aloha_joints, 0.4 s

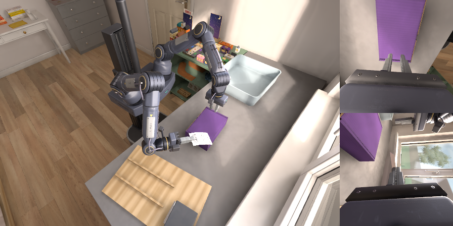R joints -6 60 -53 100 -66 -98 -60, 569 -218 193, 63 77 -11, 5 10 99, 0. L joints -8 55 25 69 -40 73 -50, 561 33 187, 0 0 -100, -100 2 0, 22. Torso joints 515. Base. Camera 773 -610 953, -41 47 -78, 79 61 -5
[-0.144, 0.961, 0.428, 1.202, -0.706, 1.278, -0.867, 0.20, -0.110, 1.043, -0.920, 1.738, -1.150, -1.717, -1.052, 0.00, 0.515, 0.000, 0.000, 0.000]

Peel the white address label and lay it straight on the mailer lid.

[-0.144, 0.961, 0.429, 1.201, -0.705, 1.278, -0.867, 0.20, -0.261, 1.181, -0.906, 1.511, -1.366, -1.738, -0.971, 0.00, 0.515, 0.000, 0.000, 0.000]
